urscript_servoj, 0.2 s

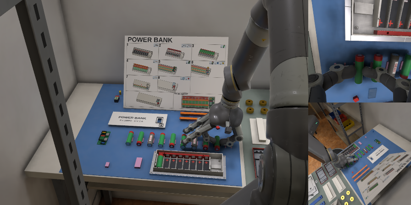R joints 47 46 12 110 -2 27 -94, 497 -271 12, 13 12 -98, 70 69 18, 11, tips 0 -19 158, 30 115 165, 0 15 160, -30 114 166. Torso joints 819. Base. Camera -150 449 860, 67 -47 -57, -60 -79 -5
servoj([0.8183, 0.8072, 0.2018, 1.9164, -0.0424, 0.4685, -1.6417])
rq_move(237)
set_thumb([0.000, -0.019, 0.158])
set_index([0.030, 0.115, 0.165])
set_middle([0.000, 0.015, 0.160])
set_ring([-0.030, 0.114, 0.166])
set_torso([0.819])
set_base([0.000, 0.000, 0.0000])

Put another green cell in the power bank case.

servoj([0.8196, 0.7936, 0.2034, 1.9208, -0.0446, 0.4788, -1.6430])
rq_move(255)
set_thumb([0.000, -0.016, 0.156])
set_index([0.030, 0.110, 0.168])
set_middle([0.000, 0.012, 0.159])
set_ring([-0.030, 0.116, 0.165])
set_base([0.000, 0.000, -0.0005])
